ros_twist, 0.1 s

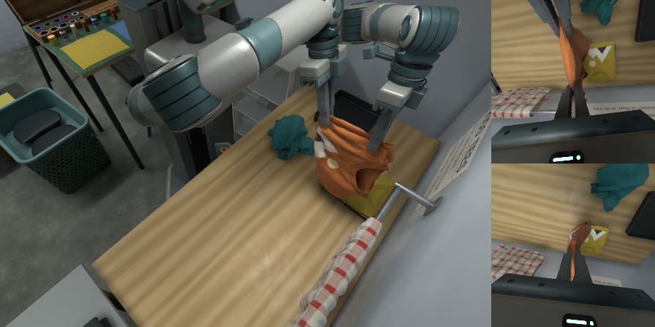R 542 -21 1110, 35 -7 -93, 6 100 -6, 8. L 673 -28 1111, 10 -15 -98, 5 99 -15, 8. Base. Camera 683 -536 1608, -36 45 -82, 78 62 0

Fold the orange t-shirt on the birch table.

right_twist: {linear: {x: 0.007, y: 0.012, z: -0.003}, angular: {x: 0.00, y: 0.00, z: 0.00}}
right_gripper: {position: 0.008}
left_twist: {linear: {x: 0.007, y: 0.012, z: -0.004}, angular: {x: 0.00, y: 0.00, z: 0.00}}
left_gripper: {position: 0.006}
cmd_vel: {linear: {x: -0.018, y: -0.022}, angular: {z: -0.02}}
